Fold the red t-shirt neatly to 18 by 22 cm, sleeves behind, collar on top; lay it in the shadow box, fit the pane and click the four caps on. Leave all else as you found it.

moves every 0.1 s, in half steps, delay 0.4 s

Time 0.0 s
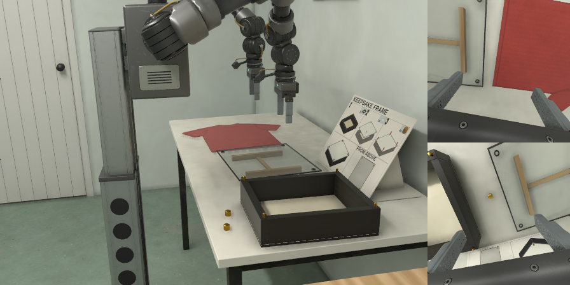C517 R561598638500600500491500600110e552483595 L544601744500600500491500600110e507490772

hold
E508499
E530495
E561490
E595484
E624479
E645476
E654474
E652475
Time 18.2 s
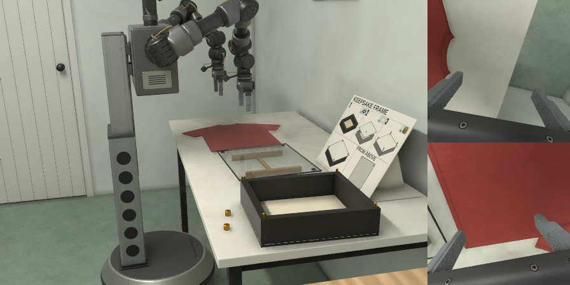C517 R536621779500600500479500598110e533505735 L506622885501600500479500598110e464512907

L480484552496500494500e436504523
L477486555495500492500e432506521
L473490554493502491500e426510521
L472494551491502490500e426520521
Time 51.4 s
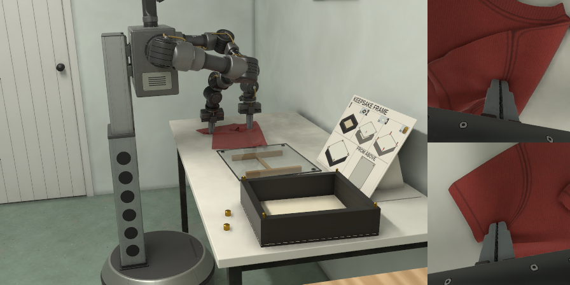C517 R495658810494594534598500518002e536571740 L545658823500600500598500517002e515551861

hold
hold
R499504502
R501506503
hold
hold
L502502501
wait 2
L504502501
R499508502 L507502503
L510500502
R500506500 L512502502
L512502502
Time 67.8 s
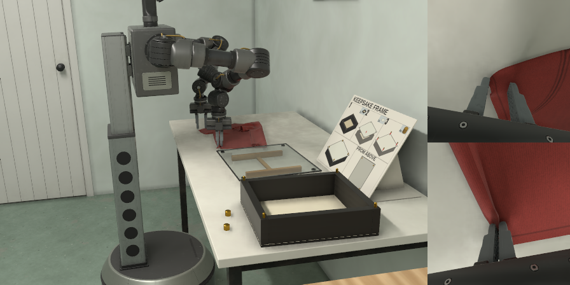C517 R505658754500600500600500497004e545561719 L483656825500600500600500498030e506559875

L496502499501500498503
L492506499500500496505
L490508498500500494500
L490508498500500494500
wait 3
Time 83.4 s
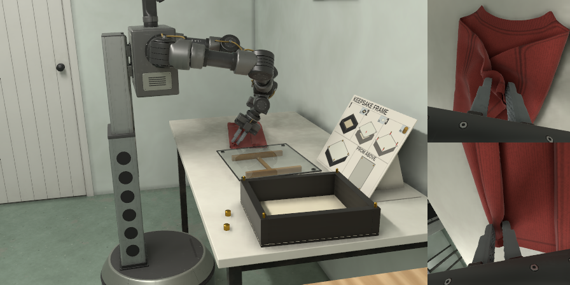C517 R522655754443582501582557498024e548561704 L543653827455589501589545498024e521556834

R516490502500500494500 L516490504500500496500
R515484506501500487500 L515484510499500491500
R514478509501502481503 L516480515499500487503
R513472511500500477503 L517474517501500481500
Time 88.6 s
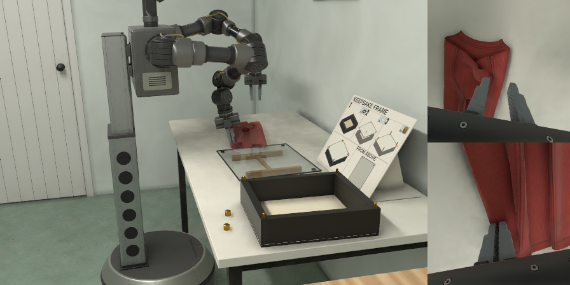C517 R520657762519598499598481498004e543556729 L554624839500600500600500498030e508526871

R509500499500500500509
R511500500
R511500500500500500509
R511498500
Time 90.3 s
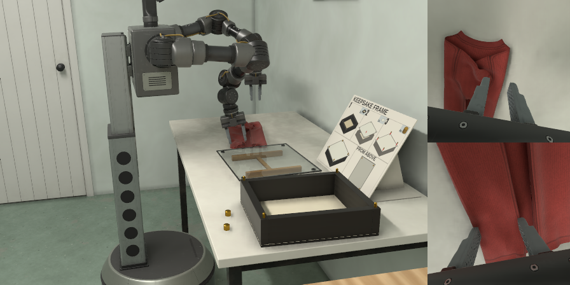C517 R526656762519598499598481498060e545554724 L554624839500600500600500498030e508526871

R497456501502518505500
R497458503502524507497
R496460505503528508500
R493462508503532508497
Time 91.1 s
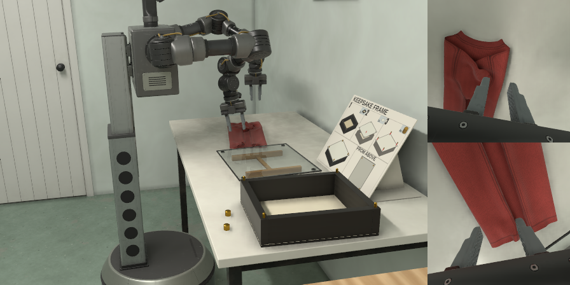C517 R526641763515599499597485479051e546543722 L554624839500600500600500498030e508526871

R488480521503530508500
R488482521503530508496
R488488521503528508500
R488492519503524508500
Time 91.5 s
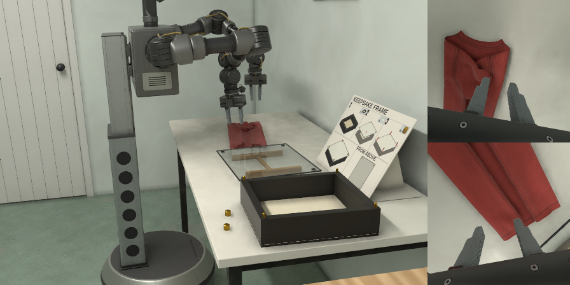C517 R524635765509600498590491458048e546539721 L554624839500600500600500498030e508526871

R491496518504520506500
R492498516502516505500
R494500511501510503500e496498509
hold
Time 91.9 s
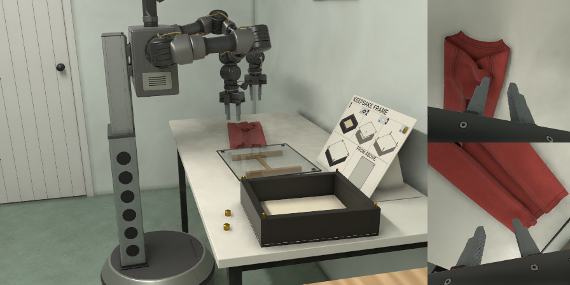C517 R522632770503600499581497441044e546538722 L554624839500600500600500498030e508526871

hold
hold
B500500499
B500500490
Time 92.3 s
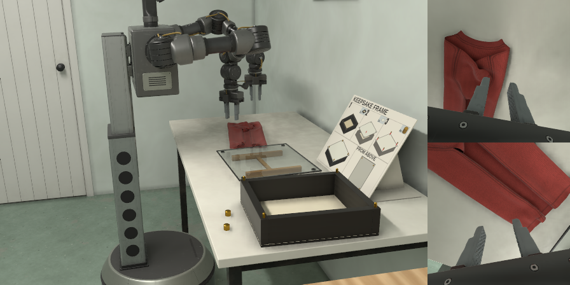C517 R520632772501600500575500434044e546538723 L554624839500600500600500498030e508526871

B500500474
R501500496 B500500455
L503500492502502501500 B500500441
B500500434
B500500435
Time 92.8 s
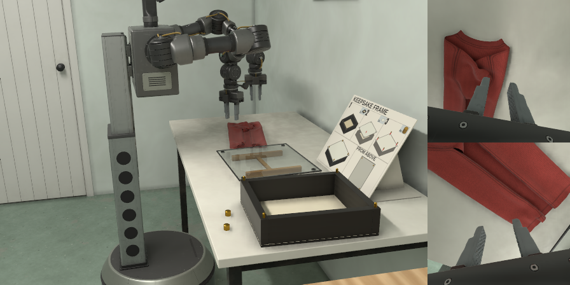C517 R520632771501600500574500433044e544538720 L555624837500600500600500496030e512526868

R498498500 B500500443
B500500455
B500500474
L500500504
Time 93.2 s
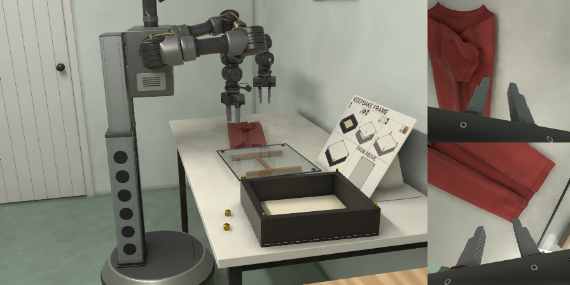C517 R521632756501600500563500423044e538538704 L565625817500600500598500481030e525526855

R500500504 L500500506
hold
hold
L498498498
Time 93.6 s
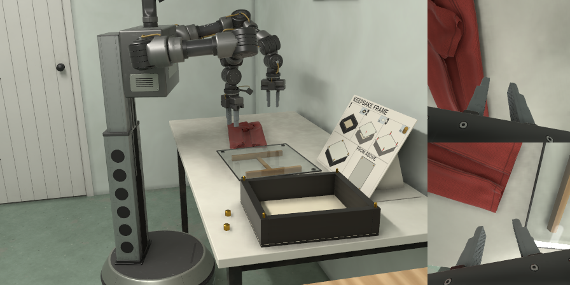C517 R520631743501600501552500415044e530538689 L571624797500600501595500468030e537526840

hold
hold
hold
R498500502500502500500 L501500492500506500500
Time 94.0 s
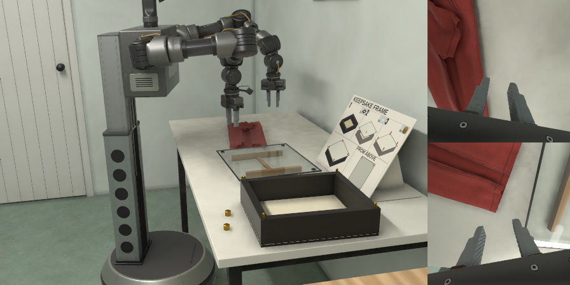C517 R520631744501600500553500415044e530538689 L571625798500600500595500468030e537526841

R498500502502506500500 L501500482500512502500
R496500504502508500500 L500500472500516502500
R496500502502510500500 L500500468502518502500
R496502504502510498500 L500500466502520502500
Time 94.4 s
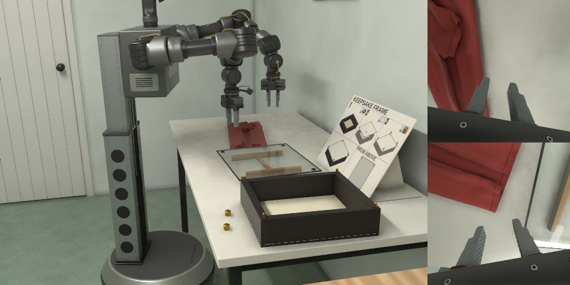C517 R520631744501600500553500415044e530538689 L571624798500600500595500468030e537526841

R496502506502512498500 L500502466502522502503
R496504506502512498500 L501502462500524502500
R496504506504514500497 L499502458500526504500
R496506504504514500497 L499502458502528504500
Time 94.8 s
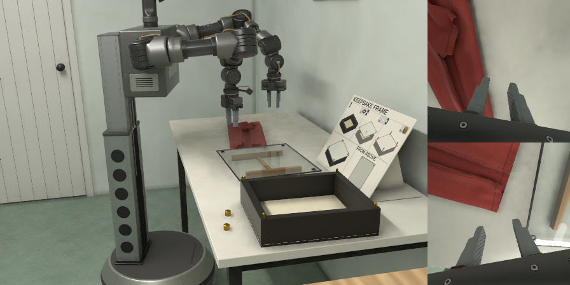C517 R519632744501600501548501412044e530538689 L571624793499600501591501458030e538526834

R498506504504516500500 L499504458502530502500
R498508504502516498500 L497506456502532502500
R498508506504516498500 L495506456500530504500
R496510506504516498500 L495508456500532504500
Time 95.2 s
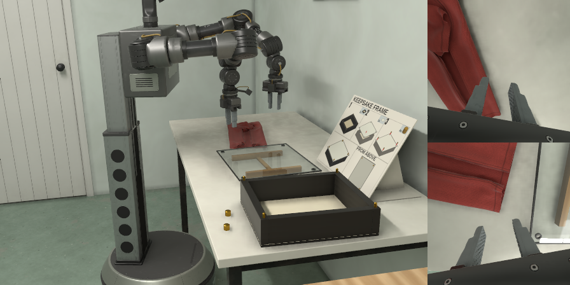C517 R519632745502600503541502409044e530539689 L572625787497600501584503446033e539527829

R498512504504516500500 L495508456502532504503
R498514504504516500500 L493510453502534504500
R500516504504518498500 L491510453502534504500e496514448
R498516502504518498500 L491512455500534504500e495516454
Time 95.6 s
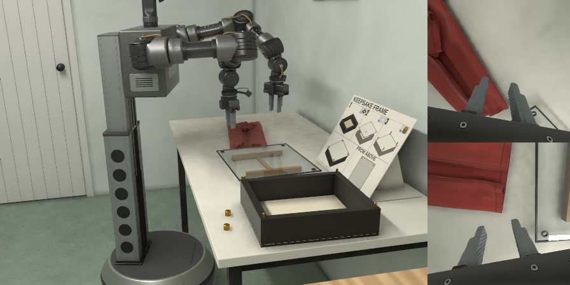C517 R518634746503600505532504405041e530541689 L571626778495600503571506430033e539527819

R498516502502516498500 L489514457500534502500e493514449
R500516502502516500500 L489514459502532502500e493518453
R500518502504516500497 L489516459502532502500e493524455
R500520502504518498500 L489516459502532504500e491526453
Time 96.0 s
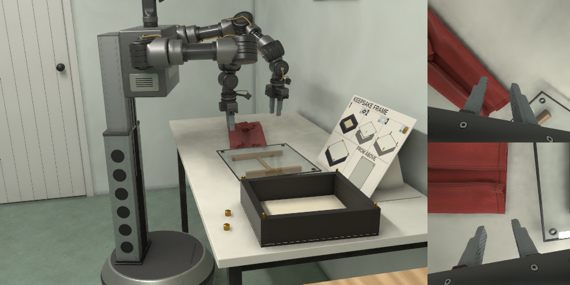C517 R518637747504600508519507402041e530546688 L570628768493600506551508414036e538530806

R500520502504516498500 L487518461502532504500e489522453
R500518502504514498500 L487518463502530504500e493526461
R500520500502514500500 L482524465500528502500e490534465
R502524500 L477536462500524502500
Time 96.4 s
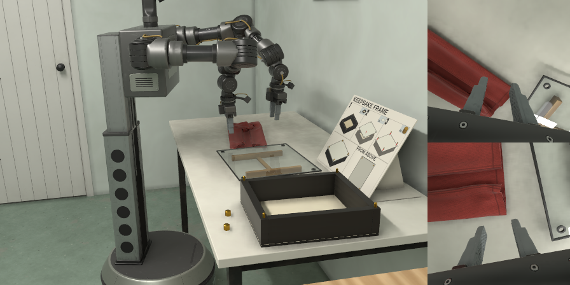C517 R518640747505599509510508401041e530548688 L568630761493599508534510406036e537533799

R504528502500504500500 L469552462500520500500
R506532500 L466562468500516500500e492550473
R506534500 L466564474500516500500e491554479
R508536499 L471560484500512500500
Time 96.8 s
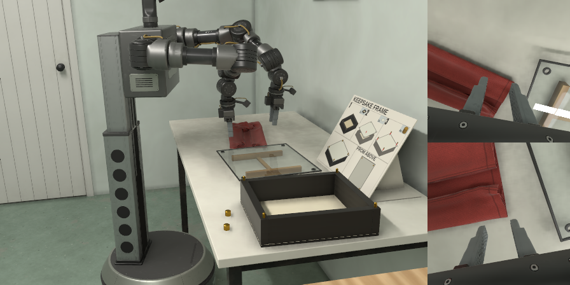C517 R518643747507599510499511401038e530552687 L565634754492599510513511401036e535538791

R506534500 L478556493
R506530500 L484550499
R506526500 L490542501e498544502
R504516500 L494528502
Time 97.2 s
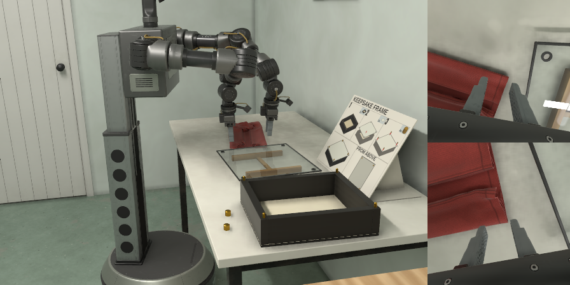C517 R519649747507599510498510401038e529557687 L559645748493599511501511401036e533547785

L498512502
R500500500
hold
hold
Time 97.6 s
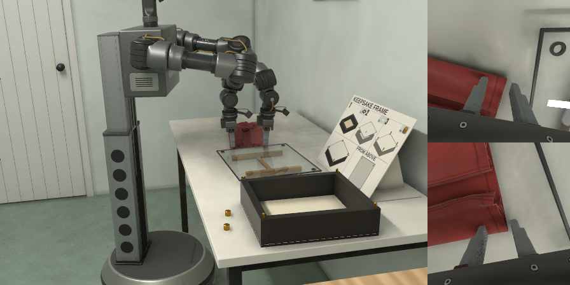C517 R520656747507599510498510401038e529562687 L555656747493599511498511401036e532557784

L500500500
R500502502 L500504500500502500500
R500506502 L500506502
R500506502 L498508502
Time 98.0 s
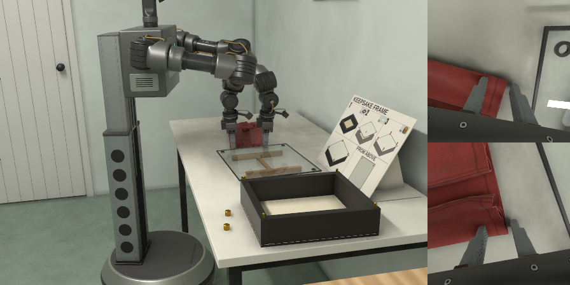C517 R520657747507599510498511401038e529562687 L555657747493599511498511401036e532557784

R500506500 L500506502
R500506500 L500508500
R500506500 L500506500
R500506500 L498508500
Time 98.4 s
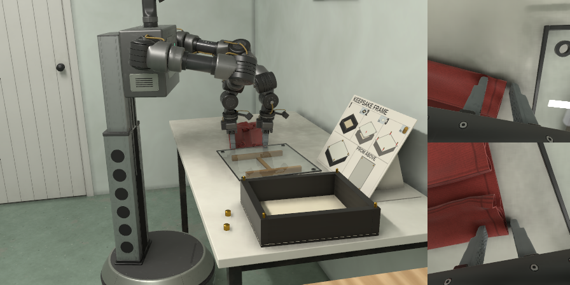C517 R520657748507599510498511401038e529563687 L555657747493599511497511401036e532557784

R502508502500500500494 L498508502500500500496
R502506504 L498508504
R502506506502500500489 L498506506500500502491
R501506510 L499506510
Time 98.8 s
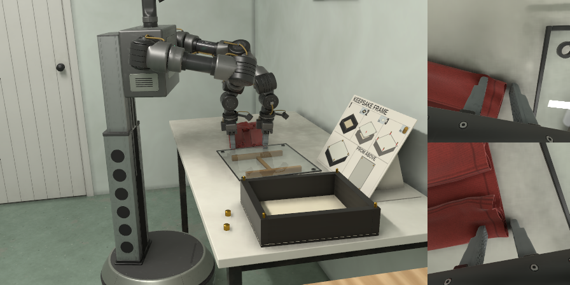C517 R520658748507599510498510401038e528564687 L555658747494599511497511401036e532558784

R501504510502500500492 L499506512502500500492
R501504512 L501506514
R501502508500500500497 L501504512502500500496
R501504508 L501504512
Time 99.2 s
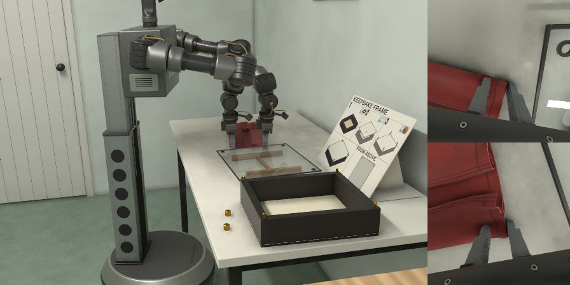C517 R520658748507599510498510401027e528564687 L555658747494599510497510401027e532558785

R501504508500500500494 L501504510502500500495
R501504508 L501506510
R500504506500500500496 L499506508500500500497
R500504506 L499506508
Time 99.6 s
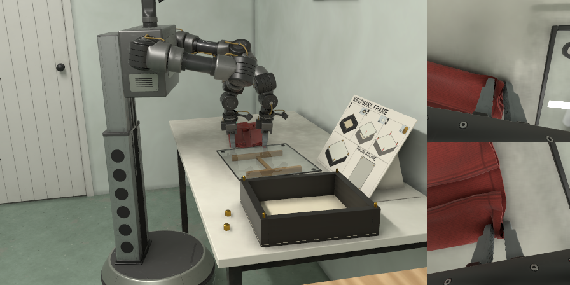C517 R520658750507599511498511401017e528564688 L555658748494599511497510401016e533558786

R500506504 L500506506500500502495
R502506504
L500506502500500500500
R500504502
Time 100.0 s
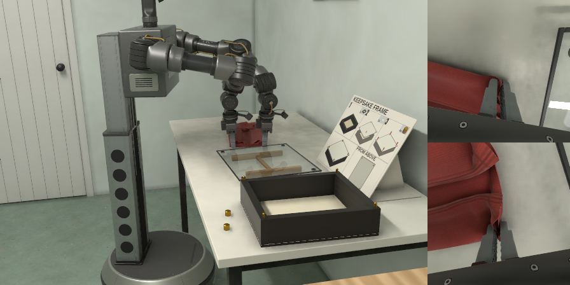C517 R520658751507599511498511401007e528564690 L555658750494599511497511401007e533558788

hold
hold
R502506500 L500508502
L500506502
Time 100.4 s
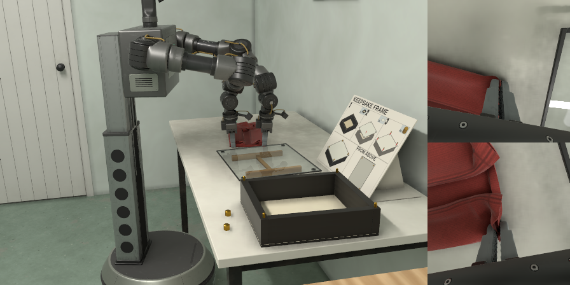C517 R520658751507599511498511401007e528564690 L555658750493599511497511401004e534558788

hold
hold
hold
R500504500 L500508502
hold
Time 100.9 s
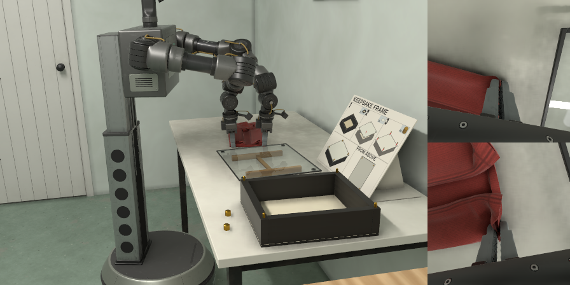C517 R520658752507599511498511401007e528564690 L555658750494599511497511401004e534558788

R502506500 L500506502
hold
hold
hold
hold
L500508502
hold
hold
hold
L500506502
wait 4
L500508500
hold
hold
hold
L500506502
hold
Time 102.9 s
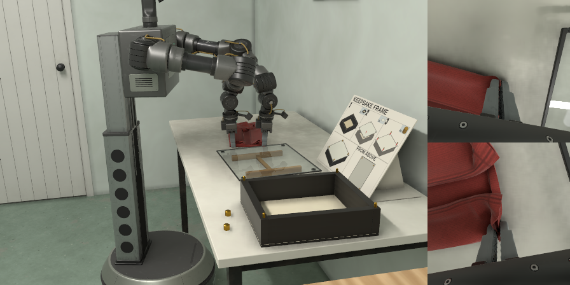C517 R520658752507599511498511401007e528564690 L555658750494599511498511401004e534558788

hold
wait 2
L500508500
hold
hold
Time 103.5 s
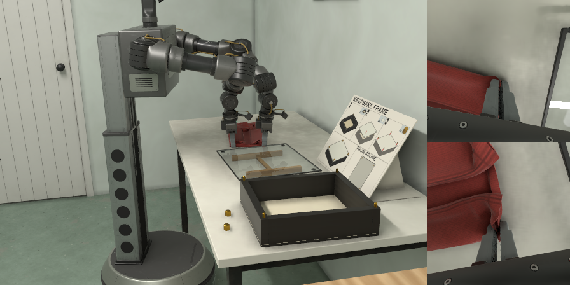C517 R520658752507599511498511401007e528564690 L555658751494599511498511401004e534558788

hold
hold
hold
L500506502
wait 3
L502508500
hold
hold
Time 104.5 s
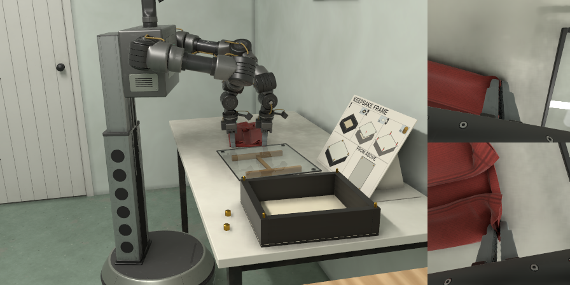C517 R520658752507599511498511401007e528564690 L555658751494599511497511401004e534558789

hold
L500506500
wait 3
R500498500498502500500 L502498502
R500490500 L502490502
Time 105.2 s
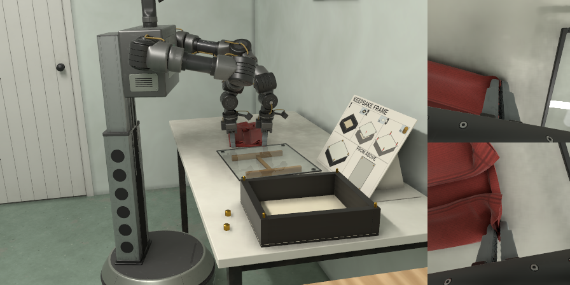C517 R520658752507599511498511401007e528564690 L555658750493599511497511401004e534558788

R500478500 L502478500498500500500
R500470498498500500500 L500470498
R500464496496500500500 L498462498498500500500
R500462498 L498460498496500502500
R500456500496500500500 L500456500
R500454500 L500454500
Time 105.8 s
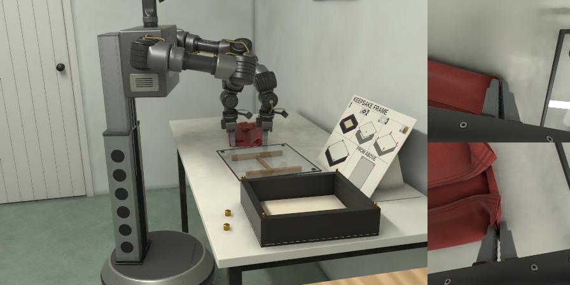C517 R521655752507599510497511401006e529562691 L555656751494599510497510401004e535555790

R500450500496500500500e505444512 L500450498498500500500
R498448498e505428512 L498448498496500500500
R498444498496500500500 L498446498
R498444498 L500444500
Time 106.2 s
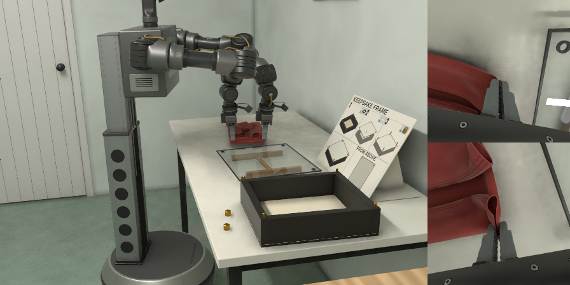C517 R520649751507599508497509400006e530557691 L555649750493599509497509400004e536551792

R500442500496500502500 L500442498496500500500
R502442498e496446504 L500442498e501450514
R500442498496500502500e493432508 L500442498496500502500e497440510
R498442500e489422509 L500440500
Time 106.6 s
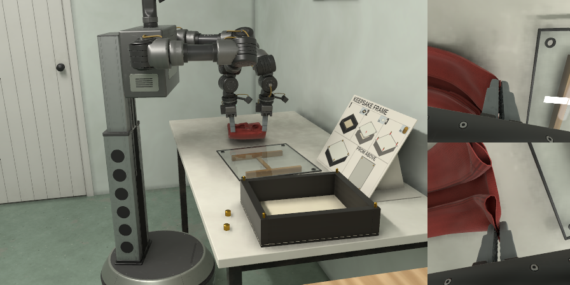C517 R520639751508599506497507400006e530545694 L555639750493600507497507400004e537544796

R498442500496500500500e487428509 L498442500498500502500
R500442498 L500442500496498500500
R500444498 L500446498
R500446498498500502500 L500446498496500500500e493456510
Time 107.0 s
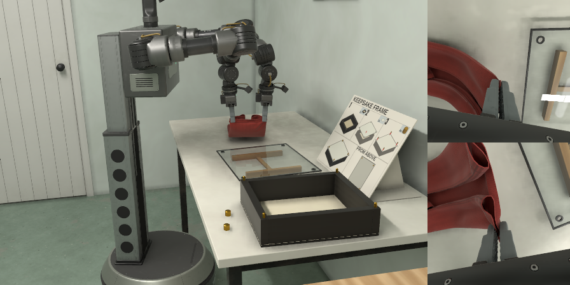C517 R521626751507600504497504400006e529530695 L555627750493600505497504400004e537532798

R500448500496500502500 L500448498e488448503
R498450500 L498450500e488450505
R498454500e482450503 L498454500498500500500
R500456500498500500500e478440502 L500456500
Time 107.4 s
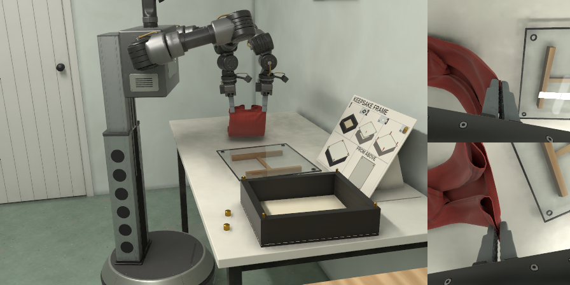C517 R520615750507600503497503400006e527520695 L555616750493600503498502400004e536524801

R500464498e480450505 L500462500498500502500
R500466500498500500500 L500466500
R500472500 L500472500
R500478500 L500478498498500500500
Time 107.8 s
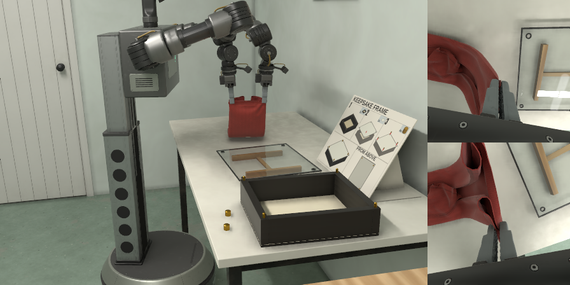C517 R520606750507600501497501400006e524510695 L555606749493600501498501400004e534516802

R500486500 L500486498
hold
hold
hold
